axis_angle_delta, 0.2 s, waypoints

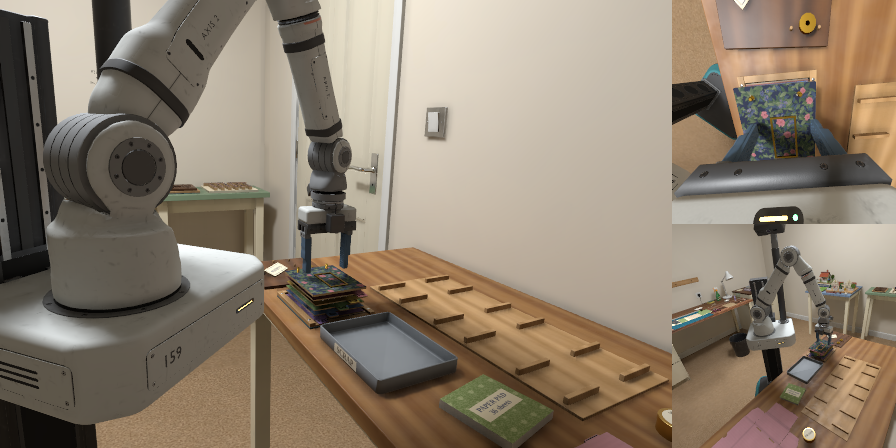R 189 404 88, 0 0 -100, 68 73 0, 75. Base. Camera 477 -403 363, -31 93 -22, 94 32 4

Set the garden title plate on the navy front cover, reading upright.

position: -1.6 1.1 0.6; rotation: 0.31 0.20 0.93 2.7
base: 0.0 0.0 0.0
